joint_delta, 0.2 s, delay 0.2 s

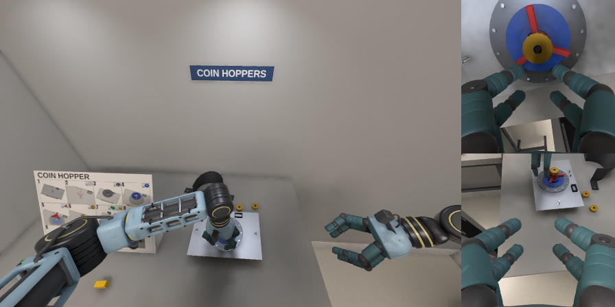R joints -46 41 52 130 112 -89 20, 285 -300 228, 20 76 -62, 97 -26 0, 38, tips 19 -27 131, 19 27 131, -19 27 131, -19 -27 131. L joints 59 17 -81 101 61 -94 146, 380 -5 97, 0 0 -100, -41 -91 0, 31, tips 19 24 131, 19 -24 131, -19 -24 131, -19 24 131. Torso joints 813. Base. Camera 136 -8 664, 77 -8 -63, -11 -99 0

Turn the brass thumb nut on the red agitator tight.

R499499501501500500500500t500500500i500500500m500501500r500500500 L520446518374509513428499t500500500i500501500m500500500r500500500 B500500500
